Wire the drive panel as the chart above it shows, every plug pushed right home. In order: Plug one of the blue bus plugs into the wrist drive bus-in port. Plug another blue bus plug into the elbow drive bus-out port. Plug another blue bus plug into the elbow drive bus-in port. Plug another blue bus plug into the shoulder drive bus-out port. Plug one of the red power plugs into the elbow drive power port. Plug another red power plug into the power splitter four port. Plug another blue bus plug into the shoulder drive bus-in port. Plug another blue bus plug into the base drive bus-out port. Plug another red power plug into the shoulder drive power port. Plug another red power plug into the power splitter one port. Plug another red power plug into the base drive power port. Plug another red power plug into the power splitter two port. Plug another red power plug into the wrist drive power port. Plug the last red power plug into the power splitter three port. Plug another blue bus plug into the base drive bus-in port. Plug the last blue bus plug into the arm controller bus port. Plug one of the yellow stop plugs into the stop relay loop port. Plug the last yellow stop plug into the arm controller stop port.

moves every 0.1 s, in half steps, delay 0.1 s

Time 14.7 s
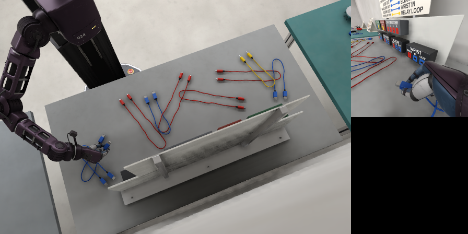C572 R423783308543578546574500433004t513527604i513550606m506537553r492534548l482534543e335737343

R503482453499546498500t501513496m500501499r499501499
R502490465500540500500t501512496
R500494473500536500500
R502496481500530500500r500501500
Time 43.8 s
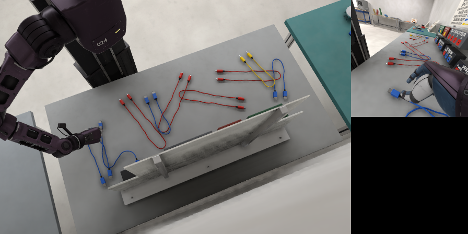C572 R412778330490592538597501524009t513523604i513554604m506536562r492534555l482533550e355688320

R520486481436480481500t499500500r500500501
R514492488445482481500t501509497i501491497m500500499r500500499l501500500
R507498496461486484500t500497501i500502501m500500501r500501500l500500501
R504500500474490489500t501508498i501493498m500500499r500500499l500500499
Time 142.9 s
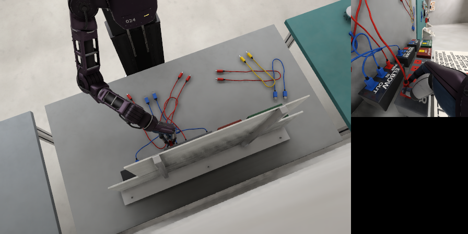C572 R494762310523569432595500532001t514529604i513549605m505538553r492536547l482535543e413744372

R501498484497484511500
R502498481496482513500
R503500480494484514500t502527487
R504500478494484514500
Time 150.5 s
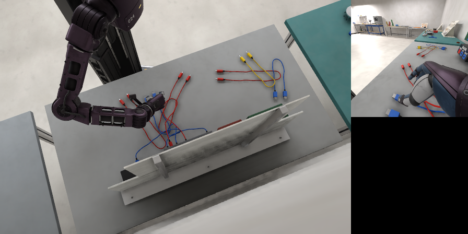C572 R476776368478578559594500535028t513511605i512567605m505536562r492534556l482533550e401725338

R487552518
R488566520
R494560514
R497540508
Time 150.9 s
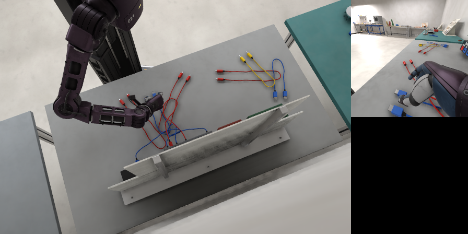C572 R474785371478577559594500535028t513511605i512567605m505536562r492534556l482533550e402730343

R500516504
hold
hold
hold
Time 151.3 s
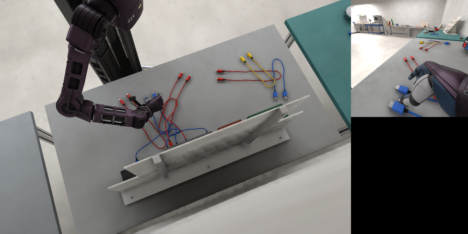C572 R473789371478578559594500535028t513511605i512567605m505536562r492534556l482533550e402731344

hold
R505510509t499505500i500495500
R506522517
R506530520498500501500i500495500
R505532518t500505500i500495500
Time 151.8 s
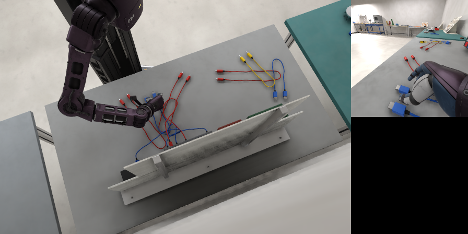C572 R474792373478578559594500535021t512515605i512563605m505536562r492534556l482533550e403733346

R505530513t500505500i500495500
R505528509t500505500i500495500
R503520505t500505500i500495500
R501512502t500505500i500495500
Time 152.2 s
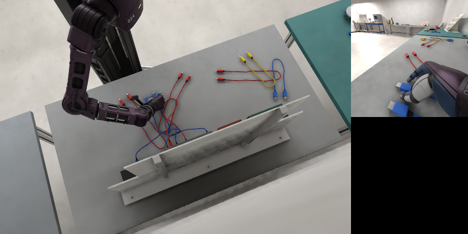C572 R475798375478578559594500535013t512521605i513557605m505536562r492534556l482533550e405737348

Rt500505500i500494500
Rt500505500i500494500
Rt500506500i501494500
Rt500506500i501494500
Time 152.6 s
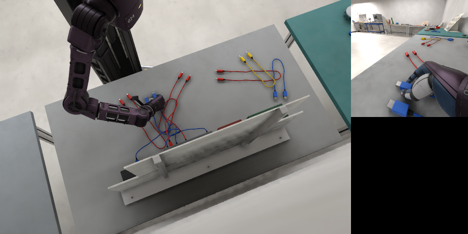C572 R475798375478578559594500535006t513525605i513552606m505536562r492534556l482533550e405737348

Rt500506498i501495498
Rt500514495i502486495m500500499r500500498l500500499
Rt501522491i504479490m500500497l501500498
Rt501518493i503483493r500500497
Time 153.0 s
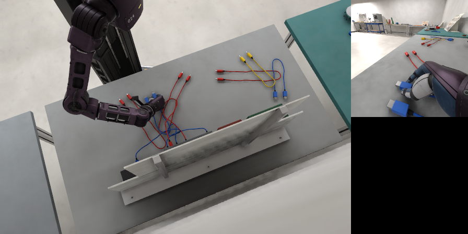C572 R475798375478578559594500535003t513527605i513550606m505536561r492534554l482533549e405737348

Rt500511496i502489496m500500497l501501498
Rm500500497r500500498l501500498
Rr500500498
R502484499i502488496m500500497r500500498l500500498
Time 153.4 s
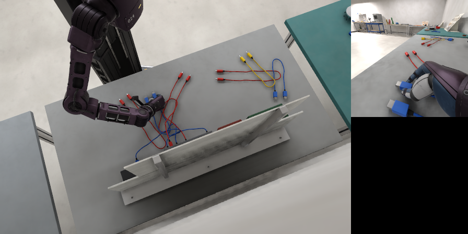C572 R475798375478578559594500535004t513527604i513550605m506537558r492533552l483533547e405737348

R503454496t501512497r500500498l500500498
R503422483500510500500m500500497r500500498
R502400465500532500500r500500498l500500498
R505392444500552500500t501515495i502485494r500501498l500501499
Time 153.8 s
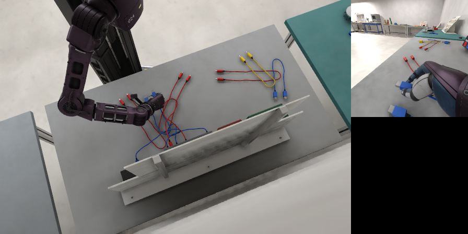C572 R475785371483578560596501527004t513527605i513550605m506537554r492533550l482533544e399729343

R507394427500564500500t502518494i503483493m500501499l500501499
R509402417500568500500t502520492i503480491m500501499
R511416416502570499500t503523491i504478490r499501499l500501499
R511432425502564499500t503525489i502476488
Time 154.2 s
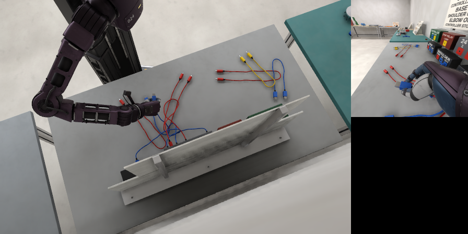C572 R477768358507578562599501489003t512528604i518550606m506537553r492534548l482534543e390713338

R511448438502556499500t506525489i499475487e469452505
R510462450500548500500t508525489r500501499e469494523
R507472456500544500500e469522536
R506478459500544500500e472536541
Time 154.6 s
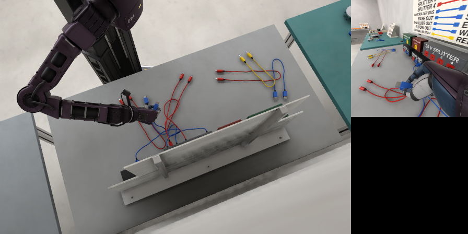C572 R479757344531578555587500450003t514528604i514550605m506538553r491535547l482535543e382705340

R505482461500546500500e476550550
R506488468498550501500t502522490i504479490r500501500
R507492474498552501500t500515495i502486495
R504498482500548500500t499517494i503484494
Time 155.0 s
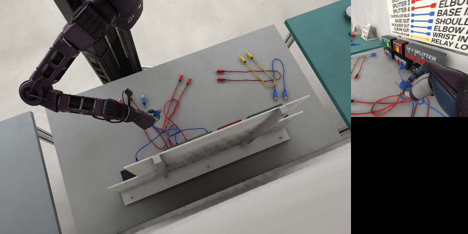C572 R480755338545578544569500428003t516528604i513550605m506538553r492536547l482535543e379713348

R503502492500538500500t499515495i503485495
R502502499500524500500t499512496i502487495r500500499
R503502501500512500500t499511496
Ri501487495
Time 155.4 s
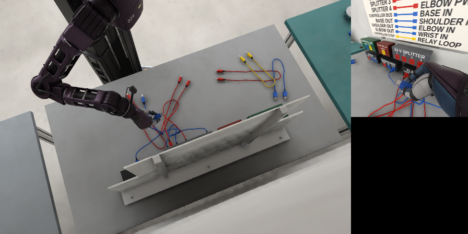C572 R480755336554578532551501414004t515527604i513551606m506538553r492536547l482535543e380726360

Ri502488496
hold
hold
hold
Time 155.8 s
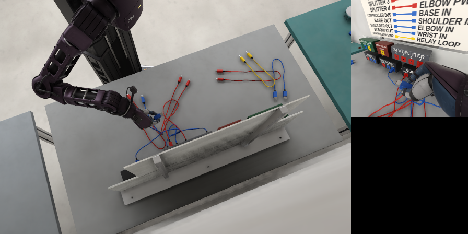C572 R481755335554578532550501414004t514527604i513550605m506538553r492536547l482535543e380727361

hold
R504500503
hold
hold
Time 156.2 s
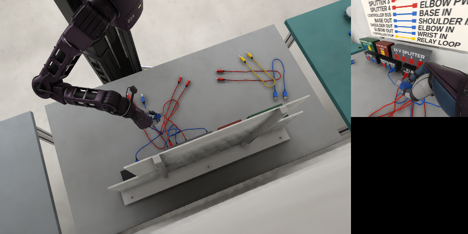C572 R481755336554578532550501414004t514527604i513550605m506538553r492536547l482535543e380727361

hold
hold
hold
B502504498
B504511495
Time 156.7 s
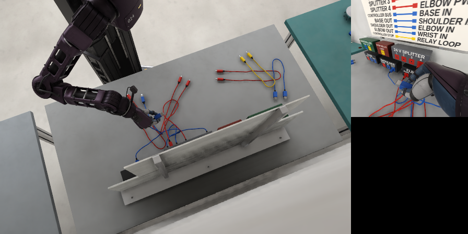C572 R481755336554578532550501414004t514527604i513550605m506538553r492536547l482535543e381728361

R505500504498500501500 B507520491
B510528487
B513535484
B515542481
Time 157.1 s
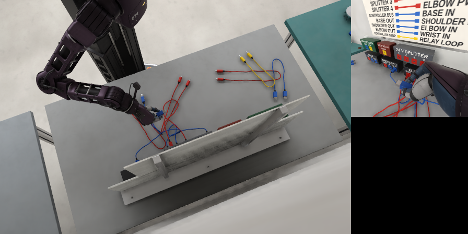C572 R484755340555578530548500412004t514527604i513550605m506538553r492536546l482535543e385728368

B518548478
B520554475
B522558473
B523562471
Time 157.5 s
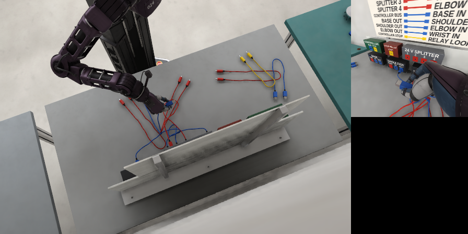C572 R494755351557578527542500409004t514527604i513550605m506538553r492536547l482535543e397728385

B524564470
B524565470
B525566470
B525565470
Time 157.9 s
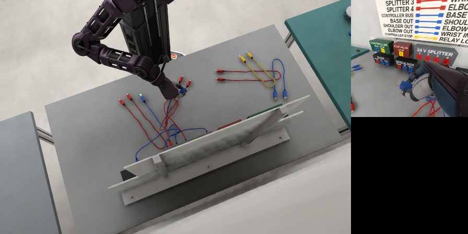C572 R511755367559578521533500406004t514527604i513550605m506538553r492536547l482535543e420728413

R504500500 B524563470
B523561472
B522558473
B520553475
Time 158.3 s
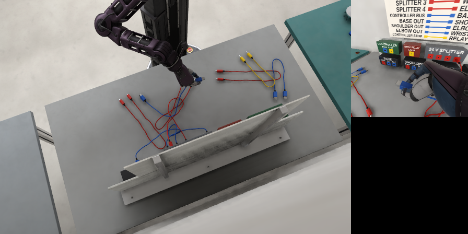C572 R528755379561578515525500403004t514527604i513550605m506538553r492536547l482535543e440728433

B518548478
B515542481
B513535484
B510527487
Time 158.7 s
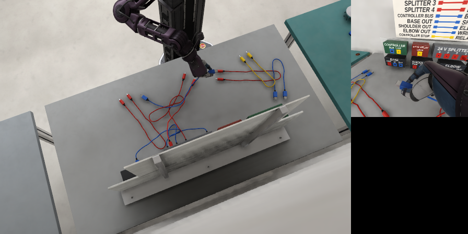C572 R539755386561578512519500402004t514527604i513550605m506538553r492536546l482535543e452727443

B507519491
B504512495
hold
hold
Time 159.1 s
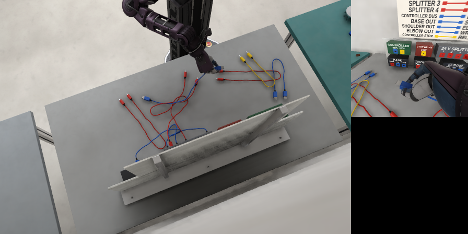C572 R545755389562578510516500401004t514527604i513550605m506538553r492536547l482535543e460728449

hold
hold
hold
hold
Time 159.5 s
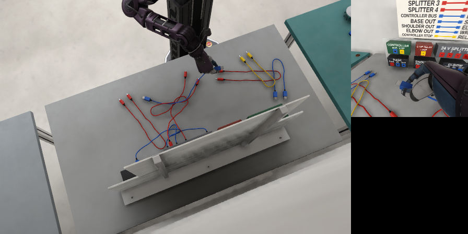C572 R544755389562578510516500401004t514527604i513550605m506538553r492536546l482535543e460728449

hold
Rt500511497i502487495
hold
hold
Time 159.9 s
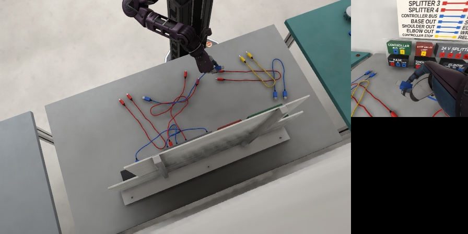C572 R545755389562578510516500401004t514527604i513550605m506538553r492536546l482535543e460728449

hold
R502498499500516500500
R500498496500534500500
R500500482500552500500i502489496
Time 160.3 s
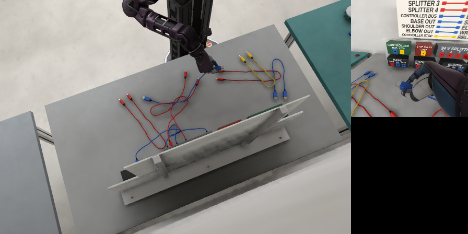C572 R544755389562578508513500401005t513526605i513550605m506538553r492536546l482535543e461729450

R500508464498564501500t502513496i502488496
R498522438498574501500t502516495i502486495
R497536419501576502500t502518494i503484493
R498552404501576502500t502520493i503481492e637566482
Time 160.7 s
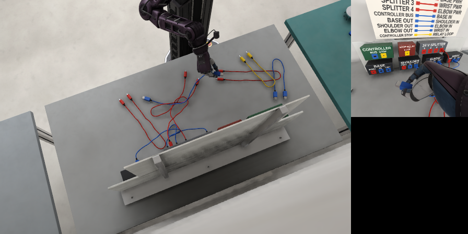C572 R543757381561578482472500404004t513526604i513550605m506538553r492536546l482535543e478745457

R498562395501574502500t503521492i504479490e638550468
R502568394499570503500t503524491i502477489e636534458
R504570397498566501500t507523491i497477488e628518448
R506572405498560501500i501477489e616502441
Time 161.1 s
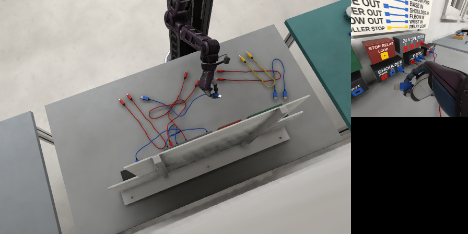C572 R542768360545578457430501429003t510528604i517549605m506538553r492536546l482535543e504756451

R507570413499554503500i504478489e603490434
R509564426501544502500e585482434
R511554438500534500500e567478437
R512544453500520500500
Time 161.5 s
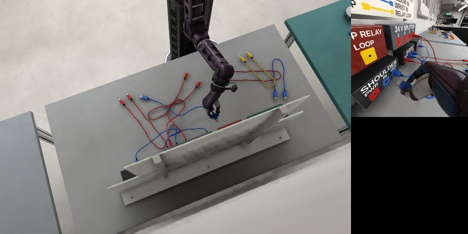C572 R542783341525578443408501461004t516526605i513549605m506538553r492536546l482535543e528754436

R511534465
R505520479
Rt501524490i504479490
Rt500521492i503482492
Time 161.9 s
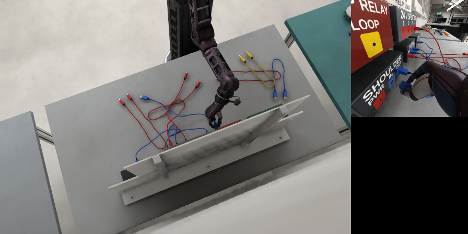C572 R544789334521578441406501467004t516526605i513549605m506538553r492536546l482535543e531752431

Rt499514495i502489496
Rt499511497i500490497
Rt502511497i496489496
Rt504511497
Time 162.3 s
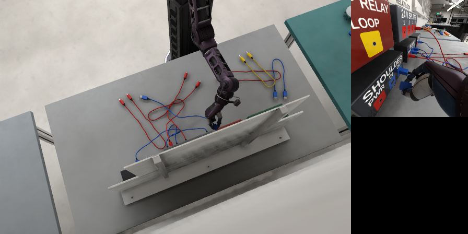C572 R544789334521578441406501467004t513527605i514550606m506538553r492536546l482535543e531752431

R499498503i501489496
hold
hold
hold
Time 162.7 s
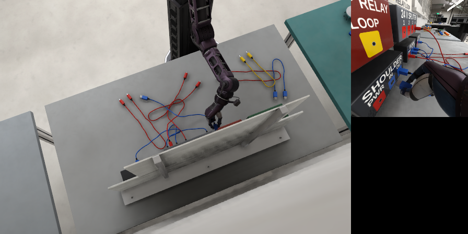C572 R544789334521578441406501467005t515526605i513550605m506538553r492536546l482535543e531752431

R500498500503496505500t500511496
R500498500505490509500
R499498498505486511500
R500498496505486511500
